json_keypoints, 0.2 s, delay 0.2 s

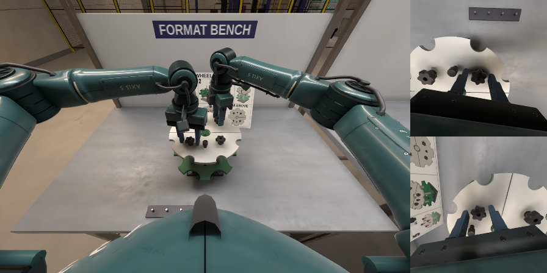R 546 -52 208, 0 0 -100, -95 -31 0, 44. L 429 52 208, 0 0 -100, 20 98 0, 44. Base. Head 0 45. Camera 111 0 543, 71 0 -71, 0 -100 0
{"right": {"points": [546.1, -52.6, 328.4, 576.5, -42.3, 208.3, 515.2, -62.4, 208.4]}, "left": {"points": [428.8, 51.6, 328.0, 435.3, 83.2, 208.0, 422.3, 20.0, 208.0]}, "base": [0.0, 0.0, 0.000], "head": [0.000, 0.785]}

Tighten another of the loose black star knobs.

{"right": {"points": [545.3, -55.2, 357.5, 574.9, -43.1, 237.5, 515.0, -66.9, 237.6]}, "left": {"points": [431.0, 53.1, 356.8, 435.4, 85.1, 236.8, 426.3, 21.3, 236.8]}, "base": [0.2, 0.1, 0.000], "head": [-0.001, 0.782]}
